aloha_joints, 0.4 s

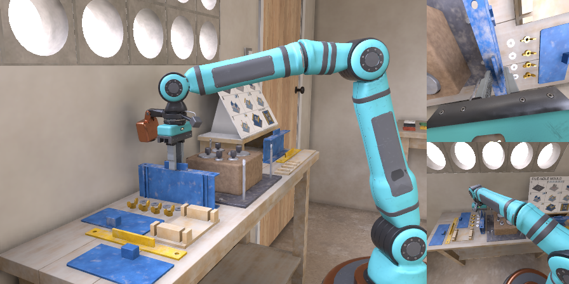R joints -23 12 90 0 78 34, 721 281 108, 0 0 -100, 19 98 0, 26. Camera 304 1252 385, 29 -94 -20, -96 -30 -1
[-0.403, 0.210, 1.569, -0.001, 1.359, 0.592, 0.23]

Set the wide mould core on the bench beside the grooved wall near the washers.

[-0.401, 0.209, 1.554, -0.002, 1.377, 0.590, 0.23]
